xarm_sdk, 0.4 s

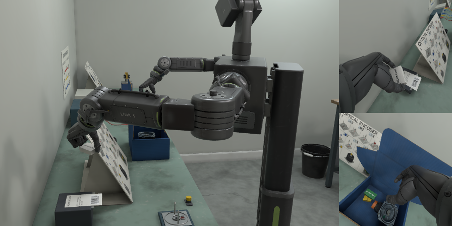R 496 -334 260, -13 24 -96, 88 47 0, 25, tips 13 13 104, 12 66 105, 5 37 62, -8 34 56, -18 33 50. L 454 377 285, -8 -37 -93, -98 21 0, 29, tips 11 -10 104, 12 -65 105, 5 -38 52, -9 -36 47, -18 -35 43. Base. Camera 10 1255 655, 22 -94 -26, -97 -23 2
right.set_servo_cartesian([495.6, -334.0, 260.4, 180.0, -15.7, 118.0])
right.set_gripper_position(265)
right.move_thumb(12.6, 13.5, 104.1)
right.move_index(12.5, 65.8, 105.4)
right.move_middle(5.2, 36.7, 62.0)
right.move_ring(-8.4, 33.5, 55.9)
right.move_little(-17.6, 33.1, 50.0)
left.set_servo_cartesian([454.3, 377.1, 285.2, 180.0, -22.1, -101.9])
left.set_gripper_position(309)
left.move_thumb(11.2, -9.8, 104.3)
left.move_index(12.5, -65.5, 105.3)
left.move_middle(5.5, -37.9, 52.5)
left.move_ring(-8.6, -35.8, 47.3)
left.move_little(-18.2, -34.8, 42.8)
base.move(0.0, 0.0, 0.0)

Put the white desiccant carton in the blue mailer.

right.set_servo_cartesian([495.6, -335.0, 260.3, 179.9, -15.8, 118.0])
right.set_gripper_position(261)
right.move_thumb(12.7, 13.7, 104.1)
right.move_index(12.4, 65.9, 105.4)
right.move_middle(5.2, 36.1, 61.9)
right.move_little(-18.3, 33.2, 49.3)
left.set_servo_cartesian([454.3, 376.0, 285.8, 179.9, -22.0, -101.7])
left.set_gripper_position(146)
left.move_thumb(13.2, -22.8, 103.3)
left.move_index(13.5, -53.2, 103.3)
left.move_middle(5.5, -38.0, 52.4)
left.move_ring(-8.9, -35.2, 47.1)
left.move_little(-17.9, -34.8, 42.7)
base.move(-16.7, -103.6, 4.5)
